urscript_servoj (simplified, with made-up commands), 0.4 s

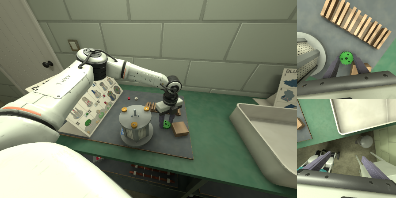R joints -12 130 27 103 -49 90 -153, 383 -348 289, 0 0 -100, 0 -100 0, 128. L joints 101 30 -115 89 -80 71 -65, 504 154 25, 0 0 -100, 86 -52 0, 54. Torso joints 369. Head 32 38. Camera 143 46 490, 67 42 -62, 53 -85 0
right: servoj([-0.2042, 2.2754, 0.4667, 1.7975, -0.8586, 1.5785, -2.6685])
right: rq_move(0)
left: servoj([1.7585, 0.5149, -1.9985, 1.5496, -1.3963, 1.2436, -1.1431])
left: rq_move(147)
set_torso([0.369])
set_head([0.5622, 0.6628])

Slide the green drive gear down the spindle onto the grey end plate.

left: servoj([1.8450, 0.5307, -1.9663, 1.5689, -1.3324, 1.3230, -1.1523])
left: rq_move(167)
